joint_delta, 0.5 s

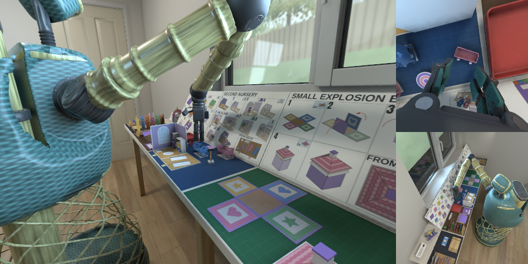R joints 141 57 30 132 -78 -62 -69, 531 -291 47, -2 3 -100, 80 60 1, 50. Torso joints 440. Camera -195 -868 304, 76 61 -24, 62 -79 -5

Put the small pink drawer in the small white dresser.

R480494489499477522512497
